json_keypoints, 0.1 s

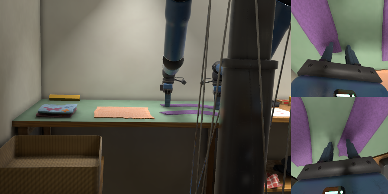R 576 -95 798, 1 0 -100, 98 -18 1, 42. L 626 179 798, 1 0 -100, -98 18 -1, 40. Base. Camera -1168 392 1102, 99 -5 -15, -4 -100 3
{"right": {"points": [574.1, -94.7, 918.2, 545.2, -89.8, 797.7, 606.4, -100.8, 798.7]}, "left": {"points": [624.7, 179.1, 918.1, 596.9, 184.3, 797.7, 655.8, 173.4, 798.5]}, "base": [0.0, 0.0, 0.000]}

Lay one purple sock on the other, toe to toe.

{"right": {"points": [574.8, -95.6, 910.4, 553.5, -91.9, 790.1, 599.9, -100.3, 790.8]}, "left": {"points": [626.0, 179.9, 910.1, 604.7, 184.0, 789.8, 650.8, 175.4, 790.5]}, "base": [0.1, -0.1, 0.000]}
